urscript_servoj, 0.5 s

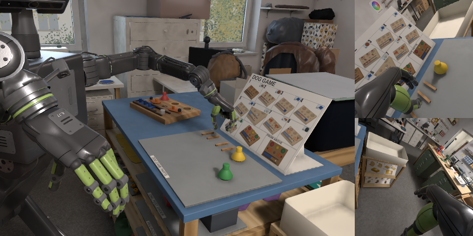R joints 56 72 -17 131 -101 103 -135, 376 -317 258, 0 0 -100, 100 0 0, 96, tips 15 -12 123, 21 106 124, 4 106 125, -13 107 122, -28 104 102. L joints 96 74 -102 100 66 -56 45, 522 412 96, -1 0 -100, -99 -17 1, 30, tips 15 -24 125, 24 -69 125, 6 -69 125, -10 -40 66, -21 -39 60. Torso joints 416. Base. Camera 594 -638 526, -22 91 -36, 97 25 4
servoj([0.9758, 1.2609, -0.2901, 2.2787, -1.7613, 1.8011, -2.3600]) # right
rq_move(0) # right
set_thumb([0.015, -0.012, 0.123]) # right
set_index([0.021, 0.106, 0.124]) # right
set_middle([0.004, 0.106, 0.125]) # right
set_ring([-0.013, 0.107, 0.122]) # right
set_little([-0.028, 0.104, 0.102]) # right
servoj([1.6828, 1.2928, -1.7772, 1.7505, 1.1469, -0.9709, 0.7836]) # left
rq_move(175) # left
set_thumb([0.015, -0.024, 0.125]) # left
set_index([0.024, -0.069, 0.125]) # left
set_middle([0.006, -0.069, 0.125]) # left
set_ring([-0.010, -0.040, 0.066]) # left
set_little([-0.021, -0.039, 0.060]) # left
set_torso([0.416])
set_base([0.000, 0.000, 0.0000])

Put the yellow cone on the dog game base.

servoj([0.9810, 1.2603, -0.2889, 2.2788, -1.7574, 1.8054, -2.3588]) # right
servoj([1.6450, 1.0073, -1.7550, 1.5532, 1.2234, -0.9168, 0.6844]) # left
set_ring([-0.010, -0.041, 0.066]) # left
set_torso([0.415])
set_base([0.000, 0.000, -0.0002])
